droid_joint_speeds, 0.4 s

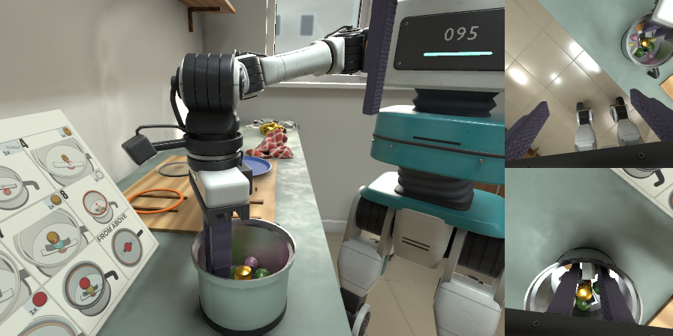R joints 76 23 -77 65 76 -91 69, 575 -164 61, 0 0 -100, -47 -88 0, 28. L joints 109 16 -84 80 -74 104 -112, 466 45 301, 0 0 -100, 0 -100 0, 128. Torso joints 378. Base. Camera 786 82 334, -71 -62 -33, -66 75 1

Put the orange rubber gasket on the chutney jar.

[0.06, 0.01, 0.03, 0.03, 0.03, -0.08, 0.01, 0.73, 0.00, 0.00, 0.00, 0.00, 0.00, 0.00, 0.00, 0.00, 0.000, 0.000, 0.000, 0.000]
